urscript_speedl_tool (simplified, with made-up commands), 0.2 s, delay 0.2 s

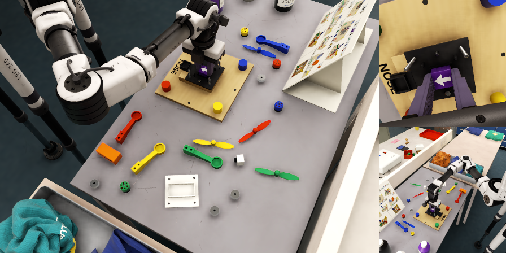R -14 841 664, 0 100 0, 87 0 -49, 26. Base. Camera 896, -6 87 49, 100 7 0

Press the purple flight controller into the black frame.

speedl(in_tool([0.000, 0.000, -0.050, 0.00, 0.00, 0.00]), a=5)
rq_move(253)
set_base([0.000, 0.000, 0.00])
